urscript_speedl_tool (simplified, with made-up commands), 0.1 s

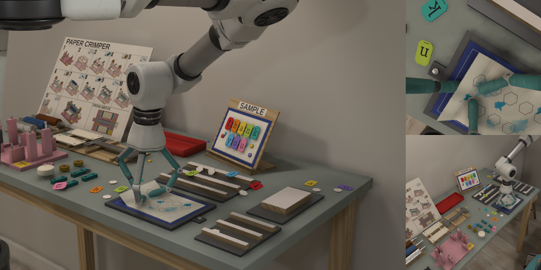R -131 524 1157, -6 100 5, 77 8 -63, 21, tips 0 -20 168, 13 7 166, -13 7 166. Base. Camera 510, 0 29 96, 100 0 0

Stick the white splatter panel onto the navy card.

speedl(in_tool([0.002, -0.013, -0.001, 0.00, 0.00, 0.00]), a=5)
rq_move(202)
set_thumb([0.000, -0.021, -0.006])
set_index([0.023, 0.013, -0.002])
set_middle([-0.026, 0.016, -0.003])
set_base([0.000, 0.000, 0.00])
